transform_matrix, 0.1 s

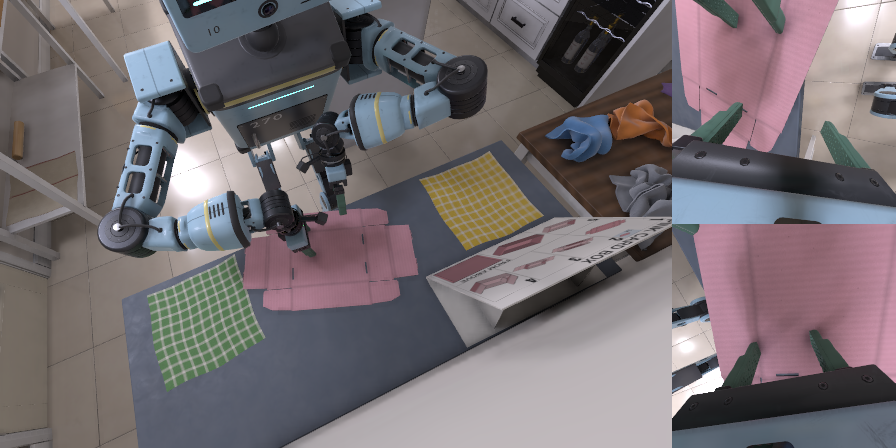R 424 -70 17, 4 22 -97, 99 -16 0, 69. L 355 58 59, 38 -8 -92, -90 20 -39, 110. Base. Camera 798 -92 819, -44 13 -89, 39 92 -6
right matrix: 0.158 0.987 0.039 0.424 0.962 -0.163 0.219 -0.070 0.223 0.003 -0.975 0.017; gripper: 0.069
left matrix: -0.217 -0.897 0.385 0.355 -0.976 0.203 -0.077 0.058 -0.009 -0.392 -0.920 0.059; gripper: 0.110
base: 0.000 0.000 0.000

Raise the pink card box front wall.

right matrix: 0.147 0.989 0.027 0.409 0.966 -0.150 0.211 -0.066 0.213 -0.006 -0.977 0.013; gripper: 0.066
left matrix: -0.234 -0.898 0.372 0.347 -0.972 0.219 -0.083 0.062 -0.007 -0.381 -0.925 0.056
